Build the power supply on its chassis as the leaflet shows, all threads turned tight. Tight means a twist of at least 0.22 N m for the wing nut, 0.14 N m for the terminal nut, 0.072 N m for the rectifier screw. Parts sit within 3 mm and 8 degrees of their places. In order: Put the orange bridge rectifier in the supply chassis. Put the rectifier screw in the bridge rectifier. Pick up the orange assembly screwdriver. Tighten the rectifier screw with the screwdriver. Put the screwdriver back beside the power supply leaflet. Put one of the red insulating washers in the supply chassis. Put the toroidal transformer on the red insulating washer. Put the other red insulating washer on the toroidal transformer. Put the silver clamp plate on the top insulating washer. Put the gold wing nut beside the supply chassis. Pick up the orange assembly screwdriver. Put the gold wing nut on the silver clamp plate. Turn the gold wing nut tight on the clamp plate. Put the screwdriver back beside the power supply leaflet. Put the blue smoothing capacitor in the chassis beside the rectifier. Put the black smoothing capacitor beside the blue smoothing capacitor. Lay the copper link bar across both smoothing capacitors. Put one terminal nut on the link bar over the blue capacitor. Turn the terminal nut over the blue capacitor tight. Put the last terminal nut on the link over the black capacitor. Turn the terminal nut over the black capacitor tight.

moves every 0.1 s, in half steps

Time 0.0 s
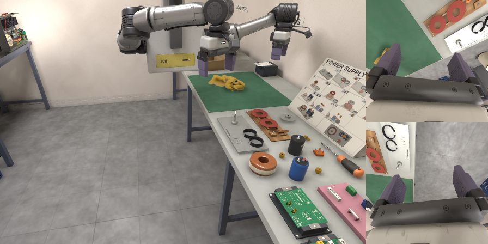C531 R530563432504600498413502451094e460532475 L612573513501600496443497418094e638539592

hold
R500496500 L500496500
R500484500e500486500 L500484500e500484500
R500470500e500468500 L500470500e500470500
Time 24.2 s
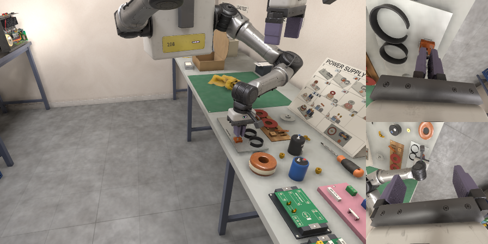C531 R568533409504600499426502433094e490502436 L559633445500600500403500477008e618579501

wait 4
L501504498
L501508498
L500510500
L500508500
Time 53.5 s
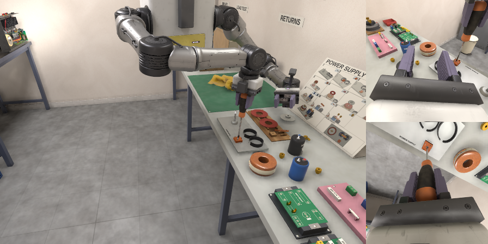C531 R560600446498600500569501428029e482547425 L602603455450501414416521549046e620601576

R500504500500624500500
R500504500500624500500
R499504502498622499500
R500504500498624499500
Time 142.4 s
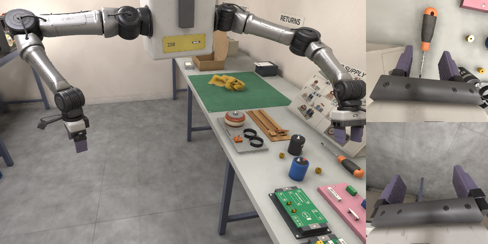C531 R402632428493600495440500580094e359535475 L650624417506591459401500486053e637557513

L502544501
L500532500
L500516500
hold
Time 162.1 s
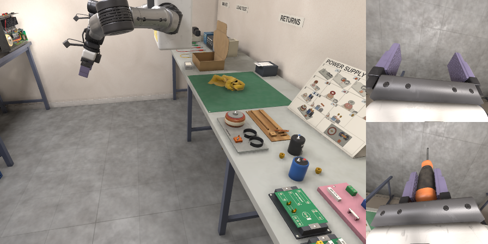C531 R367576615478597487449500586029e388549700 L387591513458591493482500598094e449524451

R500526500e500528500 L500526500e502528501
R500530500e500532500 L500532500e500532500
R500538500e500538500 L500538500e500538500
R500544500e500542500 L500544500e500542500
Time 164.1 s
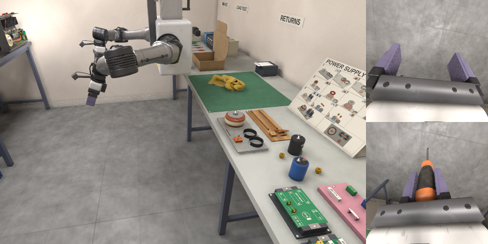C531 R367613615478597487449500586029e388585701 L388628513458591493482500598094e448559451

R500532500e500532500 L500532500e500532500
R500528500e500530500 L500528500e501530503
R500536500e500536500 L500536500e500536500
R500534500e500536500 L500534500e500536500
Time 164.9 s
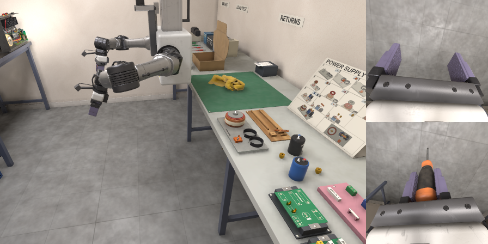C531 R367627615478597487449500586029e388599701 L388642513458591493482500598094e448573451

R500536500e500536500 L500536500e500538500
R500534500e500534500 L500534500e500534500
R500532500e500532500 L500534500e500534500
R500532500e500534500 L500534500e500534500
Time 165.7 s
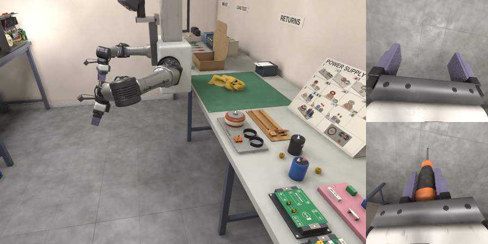C531 R367641615478597487449500586029e388613701 L388656513458591493482500598094e448588451

R500530500e500532500 L500530500e500530500
R500530500e500530500 L500530500e500530500
R500530500e500530500 L500530500e500530500
R500530500e500530500 L500530500e500530500
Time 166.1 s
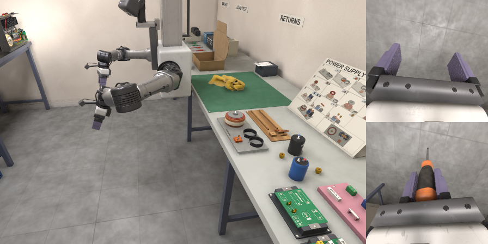C531 R367647615478597487449500586029e388619701 L388662513458591493482500598094e448594451

R500530500e500530500 L500530500e500530500
R500528500e500528500 L500530500e502530501
R500536500e500536500 L500538500e499536502
R500538500e500538500 L499538502e500538500
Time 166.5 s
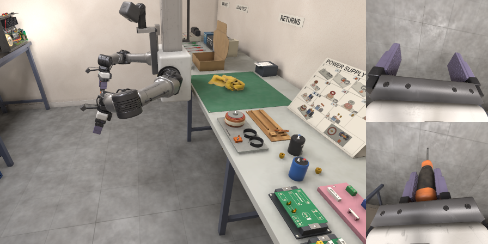C531 R367654615478597487449500586029e388626701 L388669513458591493482500598094e449600451

R500542500e500542500 L499540502e500542500
R500542500e500544500 L500542500e500544500
R500540500e500542500 L500540500e500542500
R500538500e500538500 L500538500e500538500
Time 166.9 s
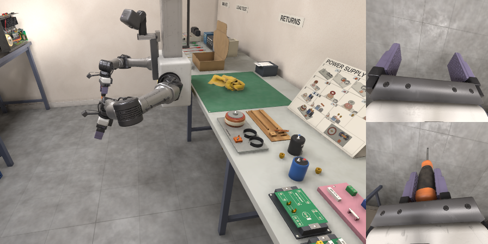C531 R367663615478597487449500586029e388635701 L388677513458591493482500598094e448609451

R500538500e500538500 L500538500e500538500
R500538500e500538500 L500540500e500538500
R500536500e500538500 L500538500e500538500
R500534500e500536500 L500534500e502536501
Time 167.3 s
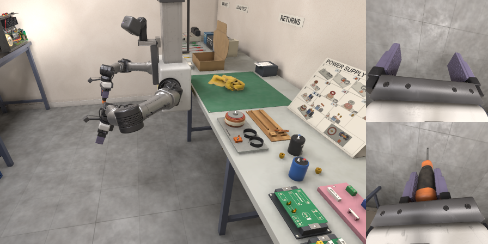C531 R367671615478597487449500586029e388643701 L388685513458591493482500598094e448617451

R500528500e498534499 L500528500e504534500
R500520500e498526499 L500522500e503528499
R500512500 L500514500e499516502
L498506499e501506498
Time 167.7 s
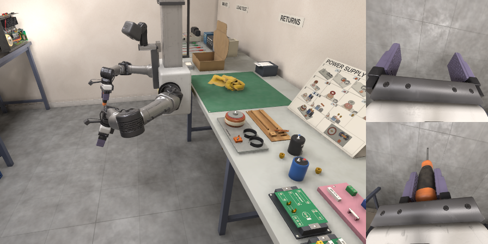C531 R367674615478597487449500586029e388648700 L388689513458591493482500598094e449622451

hold
hold
R500502500
hold
hold
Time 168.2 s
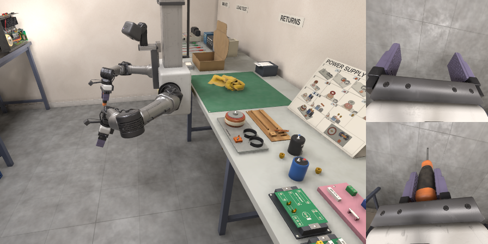C531 R367675615478597487449500586029e388648700 L387689513458591493482500598094e449623451

R500506500e500506500 L500506500e500506500
R500520500e500518500 L500520500e500520500
R500536500e500534500 L500538500e500536500
R499550502e502546501 L502550501e498546499
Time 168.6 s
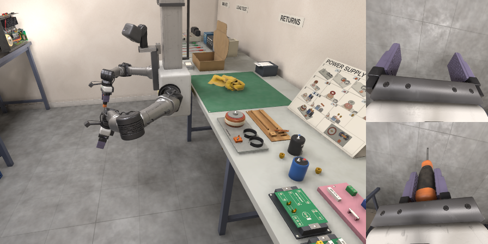C531 R367679615478597487449500586029e388652700 L387693513458591493482500598094e449627451

R499550502e502546501 L502550501e497544501
R500546500e502544501 L500546500e500542500
R500544500e500544500 L498546499e500544500
R500544500e500544500 L498544499e500546500
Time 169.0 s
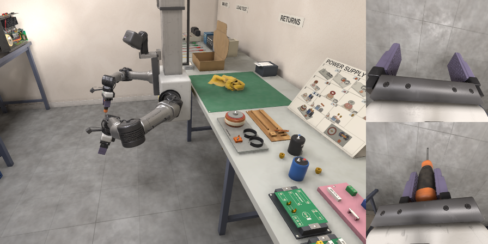C531 R367689615478597487449500586029e388662701 L387703513458591493482500598094e448636451

R500540500e500542500 L500542500e500544500
R500538500e498540499 L500540500e500540500
R500536500e498540499 L500536500e502540501
R500530500e498534499 L500528500e503536499
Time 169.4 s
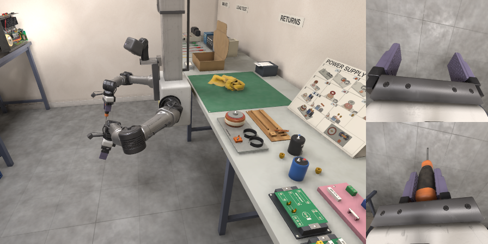C531 R367697615478597487449500586029e388670701 L387712513458591493482500598094e449645451

Re499522497
hold
hold
hold
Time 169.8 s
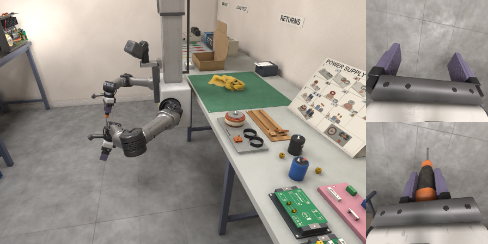C531 R367699615478597487449500586029e388673700 L387713513458591493482500598094e449647451

hold
L510524507501498498500
L523548513503494495500
L536572521504490491500
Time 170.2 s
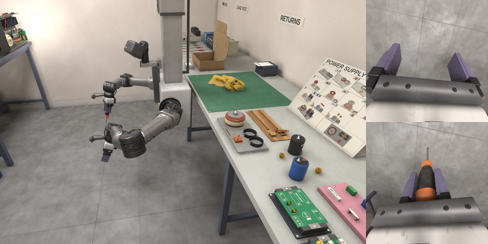C531 R367699615478597487449500586029e388673700 L390718514460591493481499598094e448649451

L544586525505486489500
L546594528506482487500
L549594527508480484500e461548522
Re500502500 L551592528506478483500e461550522
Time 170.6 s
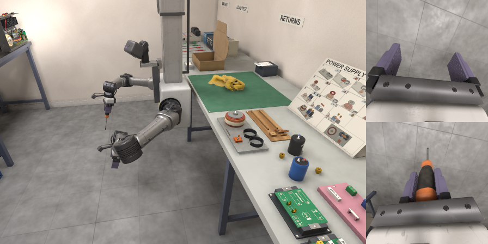C531 R367699615478597487449500586029e388673700 L399736519469595492469498595094e441659454

L551590528506478483500
L556588531505480485500
L562584533504482486500
L569578537503486488500
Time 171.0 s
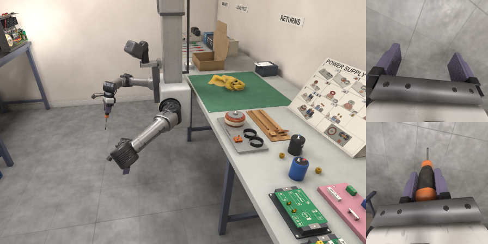C531 R367699615478597487449500586029e388673700 L410754526481598492455499589094e435672458

L571572538505488489500
L576566540508488488500
L580560542512488488500
L585554544515488487500
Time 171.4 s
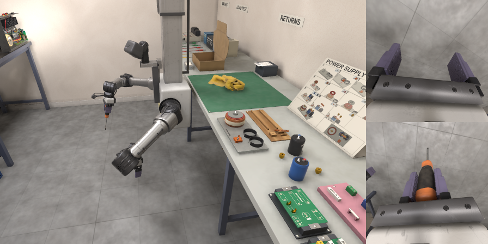C531 R367699615478597487449500586029e388673700 L426768534490599496447498585094e434686462

L589548546517486483500
L592542548517484482500e517558515
L592538548518482480500
L592536548516482479500
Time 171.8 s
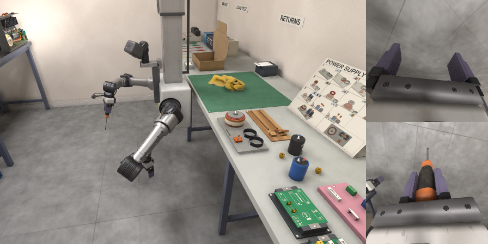C531 R367699615478597487449500586029e388673700 L445777543502600507438496578094e438699465

L595536547516482479500
L594536549514484480500
L592536548513484482500
L583532544509488485500
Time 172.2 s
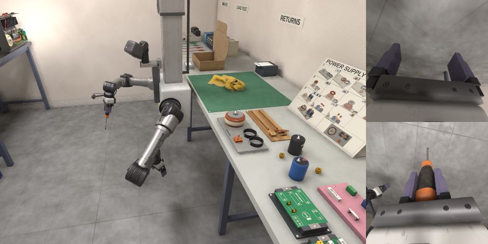C531 R367699615478597487449500586029e388673700 L464785553515597518428498569094e445712469

L573528537509490486500
L553520527506494492500
L534514516503496495500
L514506507
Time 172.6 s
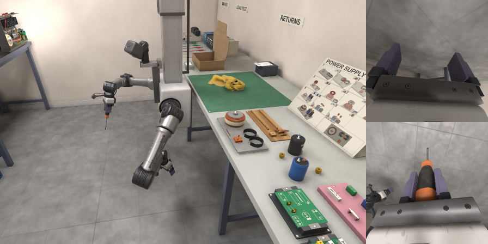C531 R367699616478597487449500586029e388673700 L476789559520595523425500566094e451720472

L504502502
hold
hold
hold
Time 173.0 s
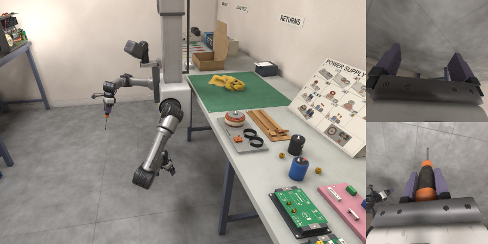C531 R367699615478597487449500586029e388673700 L476790559520595523424500565094e451720472

R508512484488492488500
R515524467473482476500
R520528457463478470500
R523524456460480468500
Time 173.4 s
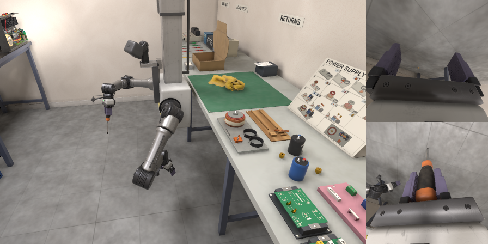C531 R370703610493595471442520579029e389678701 L476790559520595523424500566094e451720472

R521518455455484468500
R518512453452488471500e518544509
R512508455449494472500
R507502457447498471500
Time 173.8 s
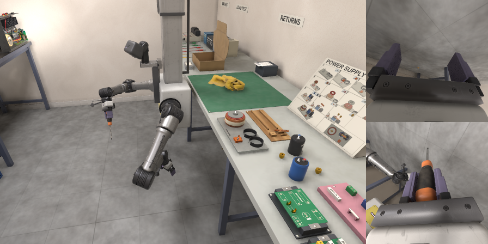C531 R373706600516580442444556561029e393688702 L476790559521595523424500566094e451720472

R500500458445504472500
R490498460444512474500
R479500464444520474500
R470502470445526472500
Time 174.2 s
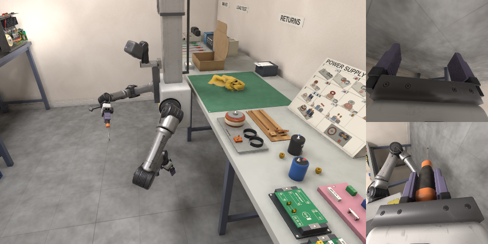C531 R371705592523547415461585536029e399701702 L476790559520595523424500565094e451720472

R459510479450536470500
R451522486455542468500
R448538493463548465500
R448554498469550463500
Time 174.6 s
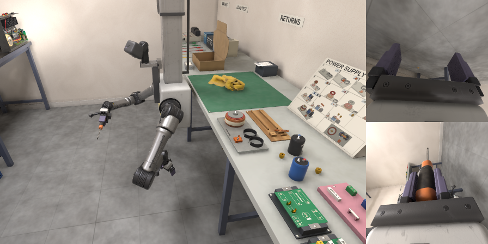C531 R362710589503513401489599513029e408715700 L476790559520595523424500566094e451720472

R450572503478552461500
R456590508486554456500
R471600511494550455500
R486606511501544456500
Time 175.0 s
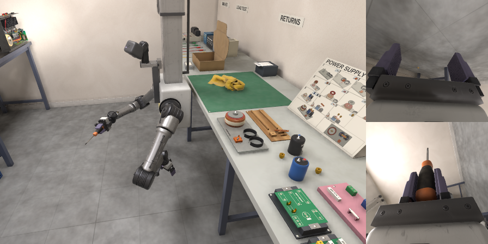C531 R353727590469506405521598499029e416722700 L477790559521595523424500566094e451720472

R498600510503536460500
R506596510506530463500e452440513
R513592510508526464500e459456498
R527600508512526461500e468474489
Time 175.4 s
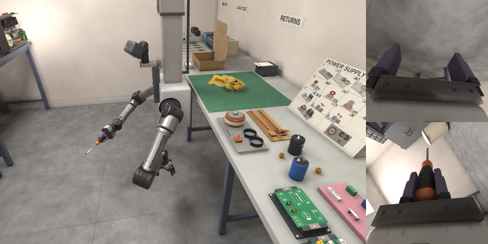C531 R354747592451520415546589494029e408712703 L476790559520595523424500565094e451720472

R545614508513526458500e472486480
R564622506516524452500
R575620504518522451500
R587614503520520452500
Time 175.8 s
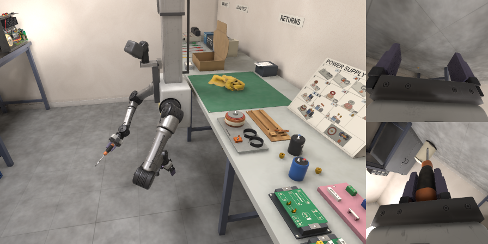C531 R366771594448545428571570492029e404712698 L477790559521595523424500566094e451720472

R596604503519516454500
R607594504519512456500e496520467
R611584504520510457500
R613574504521508459500
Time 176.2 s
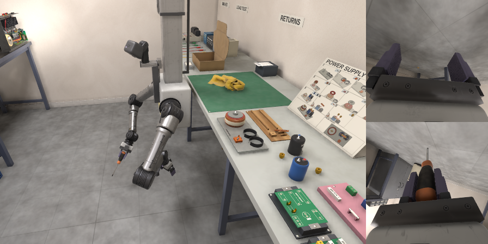C531 R387791594459570441589545492029e403716692 L477790559521595523424500566094e451720472

R615568505521508461500
R618558507520506463500e505526467
R625552508521504464500
R626542510523502465500
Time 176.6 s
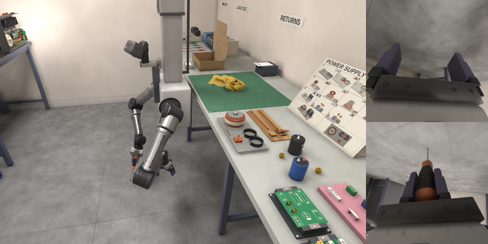C531 R411804596478586454598521493029e404722685 L476790559521595523424500566094e451720472

R630536515523500465500
R628528518522500466500e512526470
R627520522523498469500
R618512522524498472500
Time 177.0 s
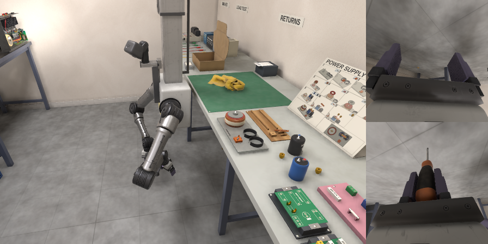C531 R438810599500595469600498495029e407728679 L477790559521595523424500566094e451720472

R612506524524496473500
R610502530523496475500e519524478
R612496535524494476500e521524479
R610490538524494478500e525524481
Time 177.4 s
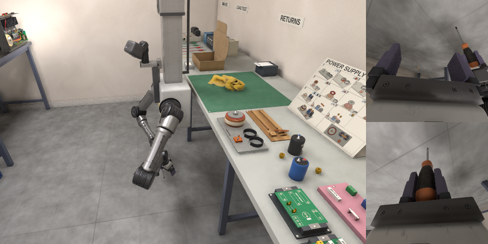C531 R461811605518597486598481496029e411733674 L476790559521595523424500566094e451720472

R605486540525494481500e526524483
R596484545524492482500e525522485
R587480545523492484500e524520487
R563482534519494489500
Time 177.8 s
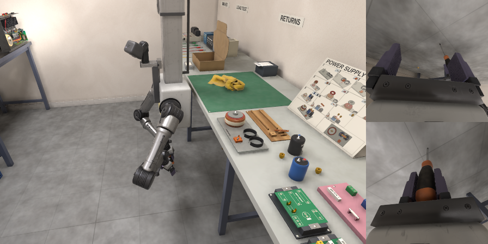C531 R481807614531595504595469497029e417738671 L477790559521595523424500566094e451720472

R529492518510496494500
hold
R498500499
hold
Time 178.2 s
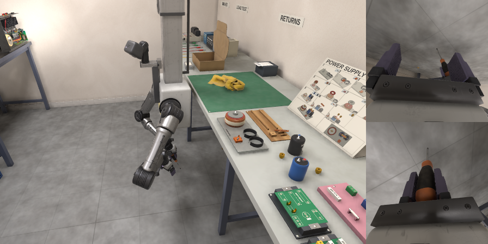C531 R485806616533594508594467497029e418738671 L476790559520595523424500565094e451720472

R513500501500502500500
R535502510503506499500
R564504519504510497500
R586504525505516498500e582530536
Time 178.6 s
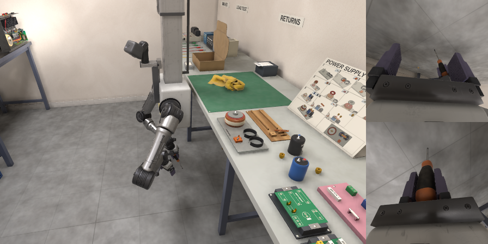C531 R491807618534594508594466493029e423741672 L476790559520595523424500565094e451720472

R601506530508520497500e597532543
R606506534509524495500e594526535
R603506531509526495500e583520526
R599506529511528496500e582514523
